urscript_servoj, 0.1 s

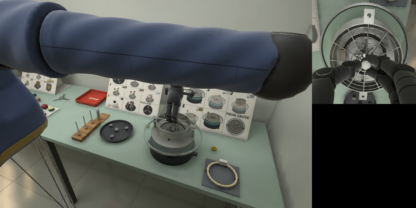R joints 73 79 -83 121 -84 -7 -49, 537 -520 209, 0 1 -100, -100 -1 0, 10, tips 0 -17 176, 15 16 178, -15 16 178. Torso joints 912. Base. Camera -155 -699 725, 79 31 -53, 37 -93 0
servoj([1.2769, 1.3862, -1.4401, 2.1203, -1.4640, -0.1276, -0.8598])
rq_move(238)
set_thumb([0.000, -0.017, 0.176])
set_index([0.015, 0.016, 0.178])
set_middle([-0.015, 0.016, 0.178])
set_torso([0.912])
set_base([0.000, 0.000, 0.0000])

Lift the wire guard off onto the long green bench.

servoj([1.4144, 1.3895, -1.5525, 2.1294, -1.4747, -0.0926, -0.8479])
rq_move(255)
set_thumb([0.000, 0.001, 0.169])
set_index([0.015, 0.004, 0.173])
set_middle([-0.015, 0.002, 0.172])
set_torso([0.910])
set_base([0.000, 0.000, 0.0002])
